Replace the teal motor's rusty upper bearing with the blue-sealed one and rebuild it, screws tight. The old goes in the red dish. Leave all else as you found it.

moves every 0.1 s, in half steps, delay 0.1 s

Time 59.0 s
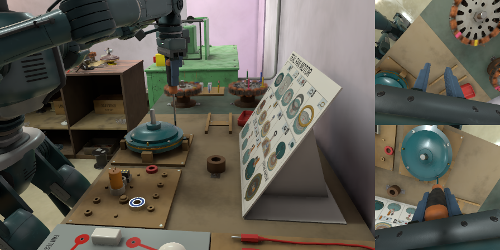C522 R488552464498600499479500598029e453502399 L488551526500600500589500545030e437516576

R500500500500614500500
R500500500500614500500
R500500500499614499500
R500498500499614499500
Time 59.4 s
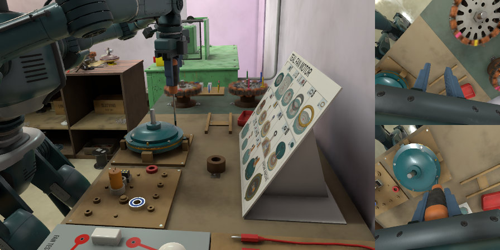C522 R488552464499600500566500575029e452498399 L488551526500600500589500545030e437517576

R500500500500614500500
R501500501500614500500e493478504
R500500500500614500500
R500498500500612500500
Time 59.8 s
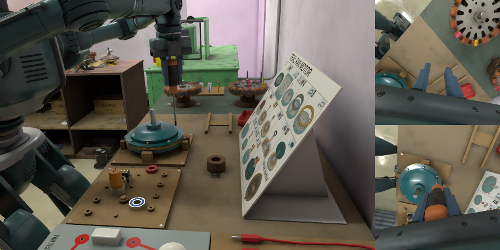C522 R488552464500600500599500511029e451494400 L488551526500600500589500545030e437516576

R500500500500612500500
R500500500500614500500
R500500500499614499500e488474513
R500498500497614500500
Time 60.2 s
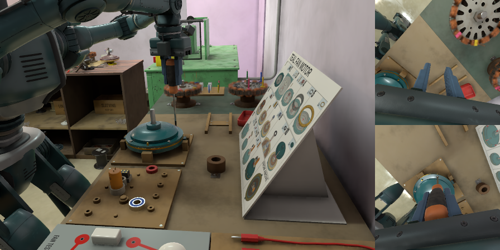C522 R488552464501600500568499427029e449490401 L488551526500600500589500545030e437516576

R500498500499614501500
R500500500500614500500
R500500500500614500500
R500500500499612499500e485476516
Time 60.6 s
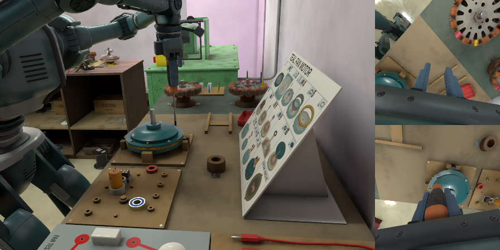C522 R488552464500600499490499400029e447486404 L488551526500600500589500545030e437516576

R500500500499612499500
R497500500500612500500
R499502499500608500500
R500506500500578500500
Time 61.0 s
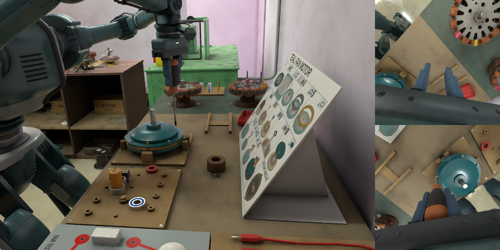C522 R488552464500600498421499439029e444481407 L488551526500600500589500545030e437516576

R500508500500542500500
R500506500500516500500
hold
hold
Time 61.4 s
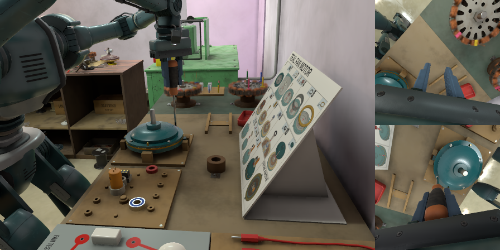C522 R488553464500600498410499456029e443481408 L488551526500600500589500545030e437516576

R500504500500452500500
R500504500501406501500
R500504500501386501500
R500504500501386501500
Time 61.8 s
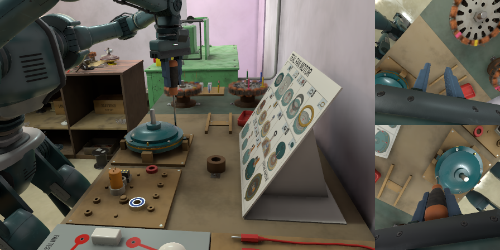C522 R488553464500600498437499423029e445483406 L488551526500600500589500545030e437516576

R500504500500384500500
R500504500501384501500
R501504499501384501500
R500504500501384501500
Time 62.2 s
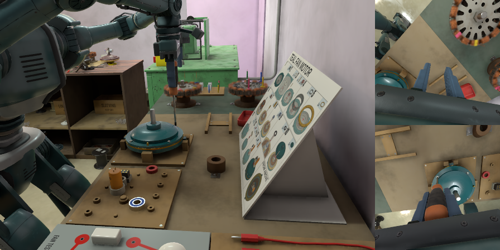C522 R488553464501600499525499403029e448488402 L488551526500600500589500545030e437516576

R500504500501384501500
R500504500500382500500
R501504499501384501500
R501504499501384501500
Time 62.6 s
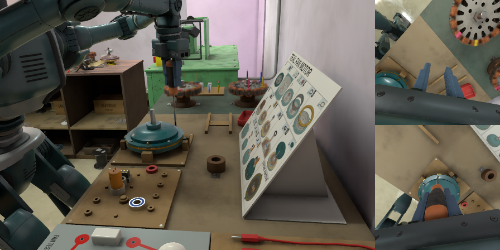C522 R488553464500600500589499454029e451493400 L488551526500600500589500545030e437516576

R501504499501384501500
R500504500500384500500e504516493
R500504500500384500500
R501504499501384501500
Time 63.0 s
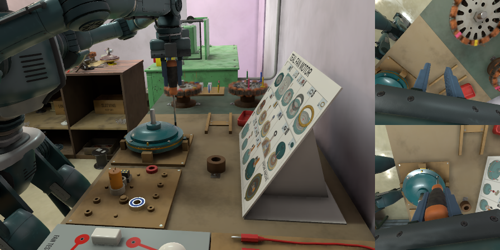C522 R488553464500600500597500525029e452497399 L488551526500600500589500545030e437516576

R501504499501384501500
R501504499503384500500
R500504500503384500500
R500504500500384500500
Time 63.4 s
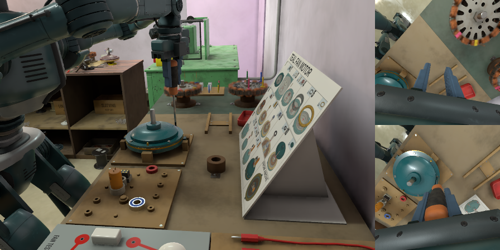C522 R488553464499600500536501593029e453501399 L488551526500600500589500545030e437516576

R500502500500384500500
R501500499501394501500
R501496499501440501500
R500492500500498500500
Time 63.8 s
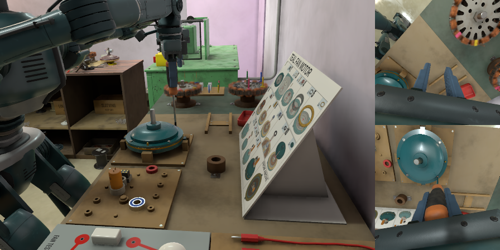C522 R488553464498600499471500596029e454503399 L488551526500600500589500545030e437516576

R500492500500554500500e496484499
R500496500500594500500e494480497
R500498500500612500500
R500500500500614500500
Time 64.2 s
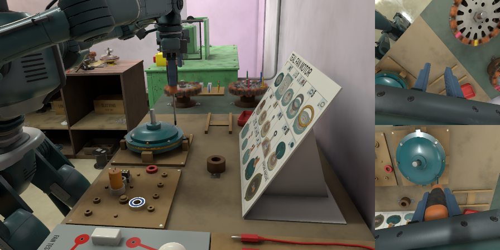C522 R488552464499600500527500596029e453500399 L488551526500600500589500545030e437516576

R500500500500612500500
R501500501499612499500
R500498500499614501500
R500500500500614500500
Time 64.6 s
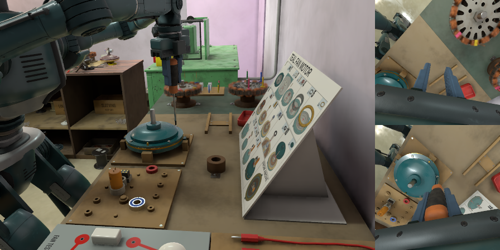C522 R488552464499600500590501545029e452497399 L488551526500600500589500545030e437516576

R500500500500612500500e492476503
R500500500499614499500
R501498501499614499500
R500500500500612500500
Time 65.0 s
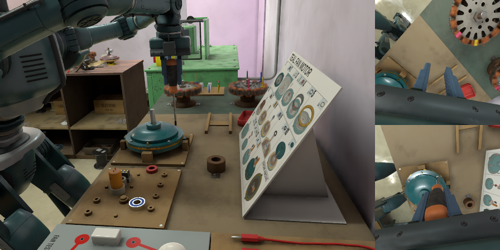C522 R488552464501600500593499463029e450493400 L488551526500600500589500545030e437516576

R500500500500614500500
R500500500500612500500
R500498500500612500500
R500500500500614500500e488476513
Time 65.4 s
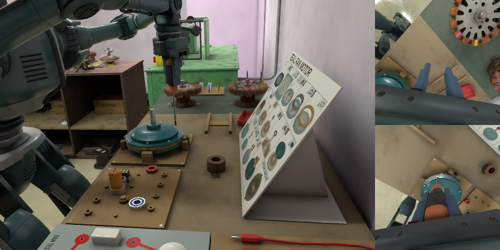C522 R488552464501600499536499407029e449489402 L488551526500600500589500545030e437516576

R500500500497614500500
R500500500497614500500
R500500500500612500500
R499500499500612500500
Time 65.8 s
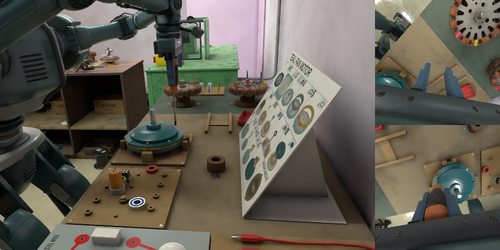C522 R488552464500600498454499411029e446485405 L488551526500600500589500545030e437516576

R499500499500614500500
R499500501499608499500e484476520
R499506501500576500500
R500508500500542500500
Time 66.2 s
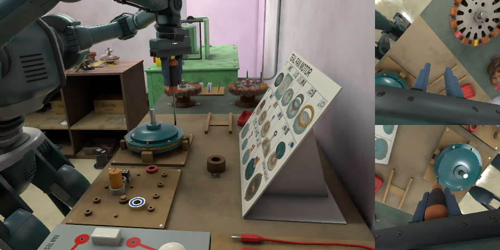C522 R488552464500600498406499465029e443480408 L488551526500600500589500545030e437516576

R500508500
R500506500500504500500
hold
hold
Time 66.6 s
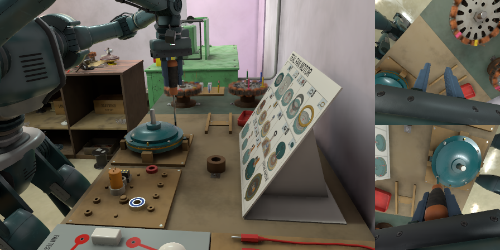C522 R488553464500600498404499472029e443480409 L488551526500600500589500545030e437516576

R500504500501452501500
R500504500501406501500
R500504500501386501500
R500504500501384501500
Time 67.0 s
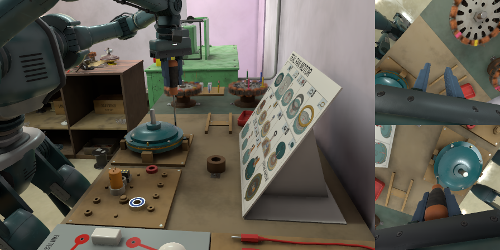C522 R488553464500600498424499435029e445483406 L488551526500600500589500545030e437516576

R500504500501384501500
R500504500501384501500
R500504500501384501500
R500504500501384501500e510520487
